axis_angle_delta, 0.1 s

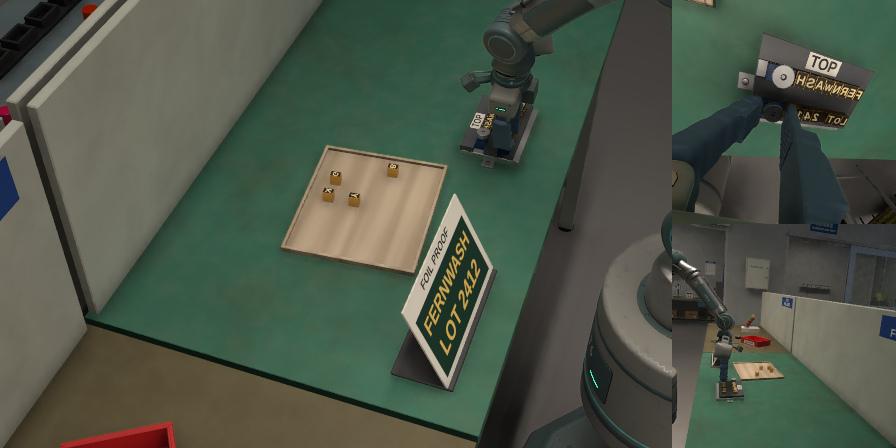R 292 -367 54, -9 -20 -97, -35 -91 22, 27. Base. Camera 547 1064 1225, 3 -71 -70, -100 -2 -3

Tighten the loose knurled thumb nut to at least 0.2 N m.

position: 0.0 0.0 1.4; rotation: 0.92 -0.19 -0.33 0.3
base: 0.0 0.0 0.0
